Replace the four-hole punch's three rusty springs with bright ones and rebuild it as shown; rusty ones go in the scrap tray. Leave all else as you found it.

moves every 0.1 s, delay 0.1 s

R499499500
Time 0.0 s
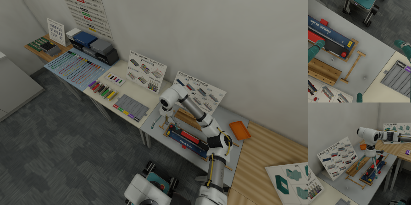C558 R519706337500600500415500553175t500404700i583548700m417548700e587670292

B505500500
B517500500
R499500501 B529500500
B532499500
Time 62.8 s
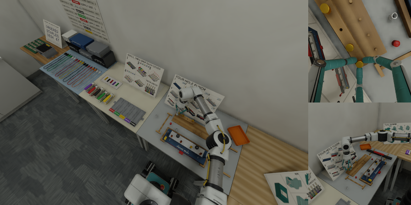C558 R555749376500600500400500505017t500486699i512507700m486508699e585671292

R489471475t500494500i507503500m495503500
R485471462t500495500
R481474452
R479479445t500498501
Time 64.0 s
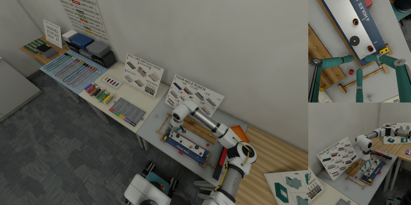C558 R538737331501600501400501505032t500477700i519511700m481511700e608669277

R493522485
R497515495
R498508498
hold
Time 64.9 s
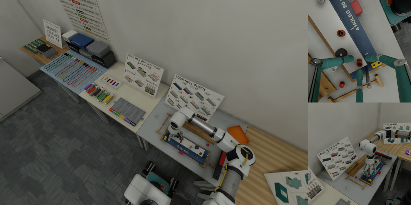C558 R536745324500600500400500505031t500478700i519511700m481511700e609674275

Ri497498500
Rt500503499i497499499m503499499
Rt500504498i496498499m504498498
Rt500506498i495498499m505498498
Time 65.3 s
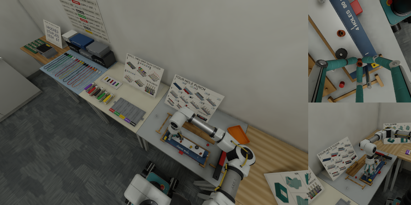C558 R536745324500600500400500505013t500487700i511506700m489506700e609674275

Rt500506498i494497498m506497497
Rt500506498i492496497m507496497
Rt500506499i491494497m508494497
hold
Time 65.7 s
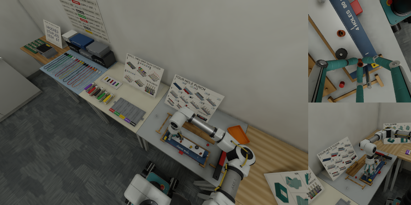C558 R536745324500600500400500505011t500489699i510507700m490507699e609674275

hold
hold
hold
R500492500
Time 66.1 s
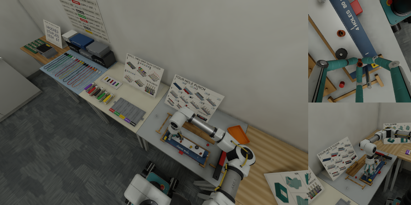C558 R536745324500600500400500505010t500489700i509506700m489505700e609674275

R503483500
R514474500
R528469501
R544471502
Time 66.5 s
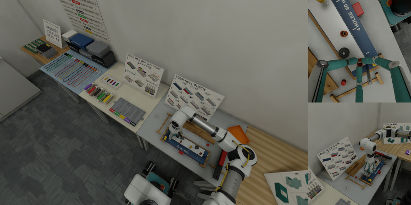C558 R537741324500600500400500505010t500489700i509506700m489505700e611671274

R556476502
R563484502
R566489503
R567493503
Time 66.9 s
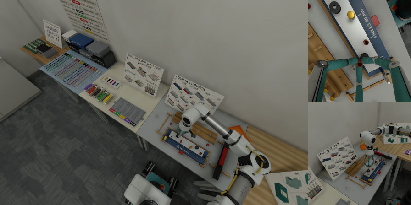C558 R555733325500600500400500505010t500489700i509506700m489505700e620667265

R567495503
R567497503
R567499502
R567501502
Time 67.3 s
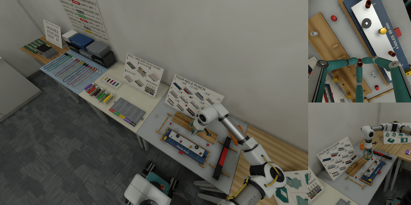C558 R577731327500600500400500505010t500489700i509506700m489505700e627665253

R567503502e513496473
R567504503
R567504503
R567506503
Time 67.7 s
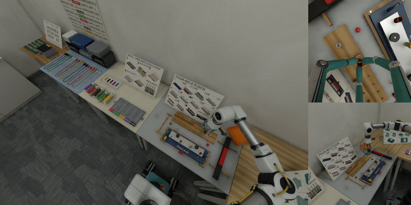C558 R600732328500600500400500505010t500489700i509506700m489505700e632664245

R567507503
R567508502
R567508502
R566509503
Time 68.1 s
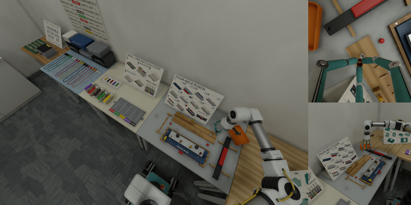C558 R623735329500600500400500505010t500489700i509506700m489505700e633664240

R566510503
R565512503
R565514502
R562516502
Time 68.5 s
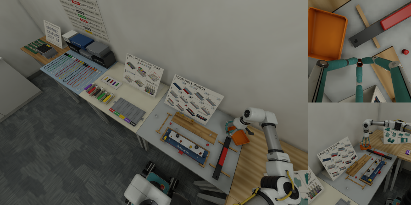C558 R646739330499600500400499505010t500489700i509506700m489505700e633665242

R556517502
R542517501
R528515501
R514510500
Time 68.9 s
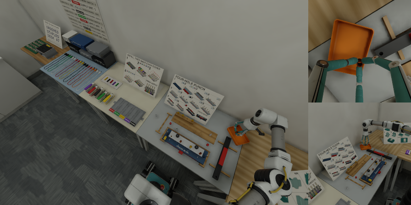C558 R666745331499600500400499505010t500489700i509506700m489505700e629667249

hold
hold
R499499499
hold
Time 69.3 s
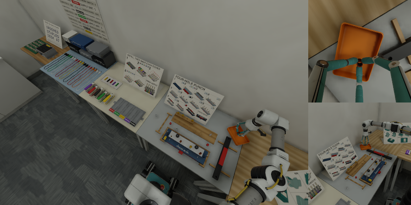C558 R670748331500600500400500505010t500489700i509506700m489505700e628668251

hold
R499506500
R500514500
R500522500
R500524500
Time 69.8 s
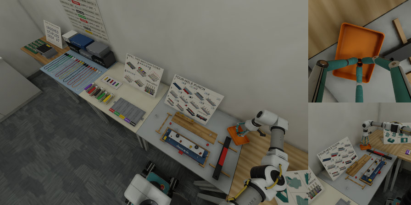C558 R670750331500600500400500505010t500489700i509506700m489505700e627669252

R499517499
R498508499
hold
hold
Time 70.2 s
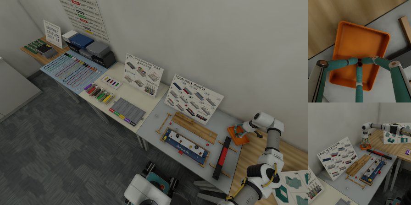C558 R671757331500600500400500505010t500489700i509506700m489505700e626672253

hold
hold
hold
R497498498
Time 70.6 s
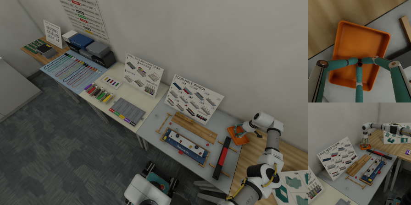C558 R671757331500600500400500505010t500489700i509506700m489505700e626672253

hold
hold
hold
hold
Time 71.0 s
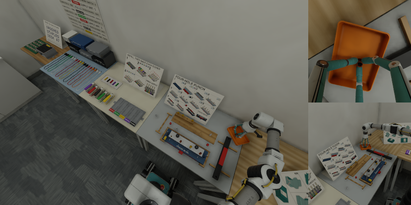C558 R670757331500600500400500505010t500489700i509506700m489505700e626672253

Rt500500499i500499500m501500500
R499497499t500501500i500500501m500500501
Rt500499500i501500500m499500500
R498495499t500499500i501501499m499501499
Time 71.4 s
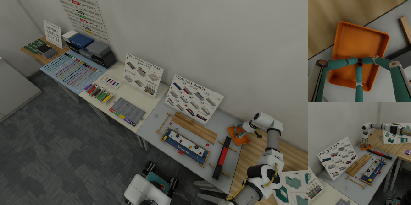C558 R670756331500600500400500505013t500488700i511507701m488506701e626672253

R497489500t500498500i502501499m498501499
R494480500t500497500
R485469503t500492500i507504500m494504500
R474462505t500491500i508504500m494504500
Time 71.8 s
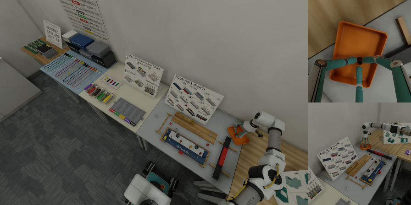C558 R670753331500600500400500505018t500485700i512508700m486507700e627671252

R459461509i506503500
R448464512
R440470515
R435476516
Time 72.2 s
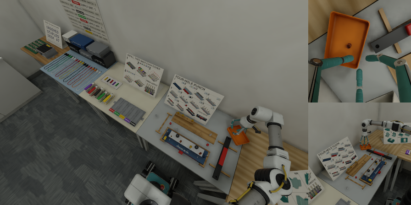C558 R656741335501600500400501505033t500477700i519512700m480511700e629666249

R433482517
R432487517
R431490517
R431492517
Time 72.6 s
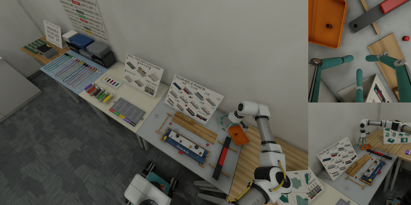C558 R634735341501600500400501505033t500477700i519512700m480511700e629664250

R431494517
R431496517
R431498517
R431500517
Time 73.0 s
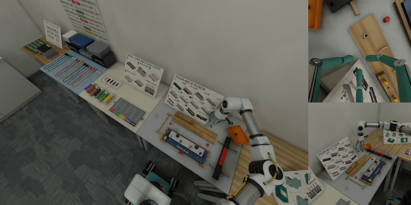C558 R612734347501600500400501505033t500477700i519512700m480511700e625664257

R431501517e479501529
R431502517
R431502517
R432504517
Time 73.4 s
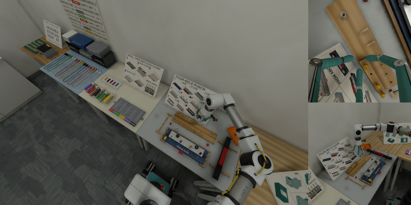C558 R592734352501600500400501505033t500477700i519512700m480511700e618664267

R432505517
R432506517
R432506517
R432507517
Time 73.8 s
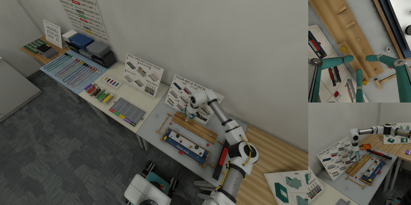C558 R567736358501600500400501505033t500477700i519512700m480511700e608665277

R432509517
R432510517
R432511517
R432512517
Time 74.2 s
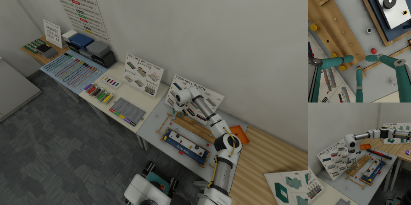C558 R544739364500600500400500505033t500477700i519512700m480511700e594667288

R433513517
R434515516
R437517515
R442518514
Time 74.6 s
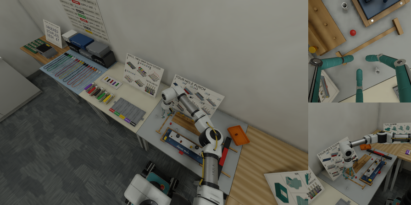C558 R522744370500600500400501505033t500477700i519512700m480511700e576669296

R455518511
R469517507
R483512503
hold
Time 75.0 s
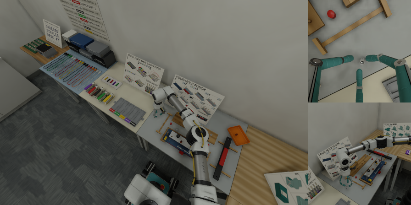C558 R509750373501600500400501505033t500477700i519512700m480511700e560671300

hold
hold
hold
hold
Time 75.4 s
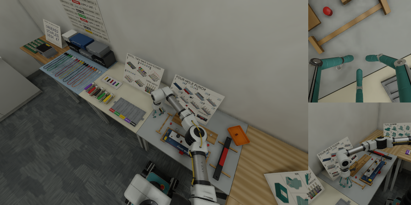C558 R507752373501600500400501505033t500477700i519512700m480511700e558672300

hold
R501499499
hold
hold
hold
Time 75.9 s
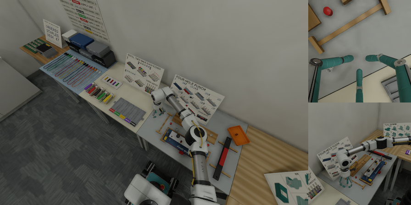C558 R508752373500600500400500505033t500477700i519512700m480511700e558672300

R500491499
R500481499
R500467500
R500459499
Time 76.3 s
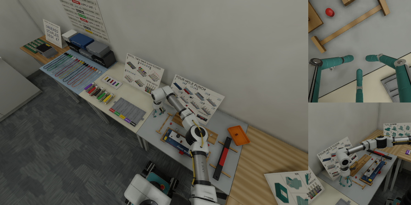C558 R508748373500600500400500505033t500477700i519512700m480511700e558671300

R500459499
R499465499
R499478499
R499489499
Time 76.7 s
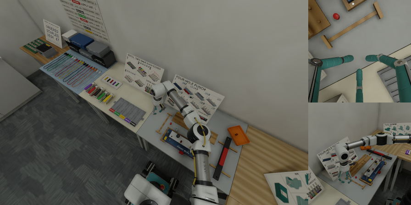C558 R508737374500600500400500505033t500477700i519512700m480511700e559664300

hold
hold
hold
R500491499
R500484499
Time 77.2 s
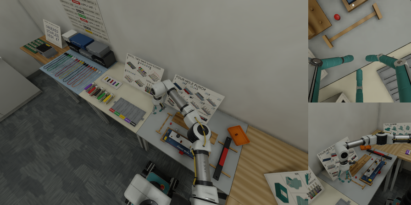C558 R508734374500600500400500505033t500477700i519512700m480511700e559663300

R499477499
R499476499
R499481499
hold
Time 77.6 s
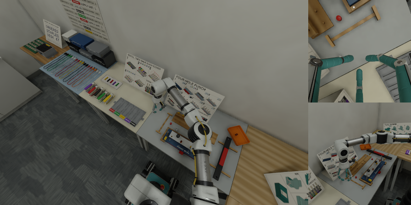C558 R508728374500600500400500505033t500477700i519512700m480511700e559660301

hold
hold
hold
B503503500
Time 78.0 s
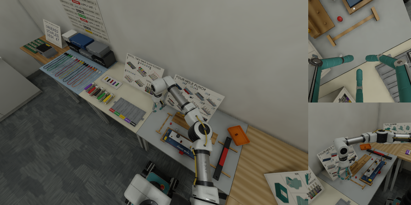C558 R508726374500600500400500505033t500477700i519512700m480511700e559659301

B509509500
B514514500
B513513500
hold
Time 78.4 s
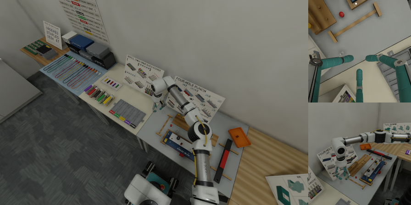C558 R507726374500600500400500505033t500477700i519512700m480511700e558659300

hold
hold
hold
hold
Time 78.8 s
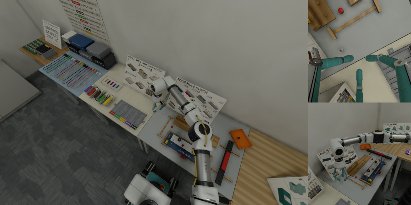C558 R508726373501600500400501505033t500477700i519512700m480511700e560658300

hold
hold
hold
hold
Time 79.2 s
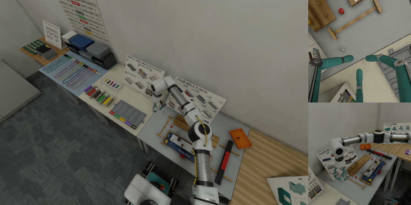C558 R508726374500600500400500505033t500477700i519512700m480511700e559659301

R503499501
R508502504
R515511508
R521523511
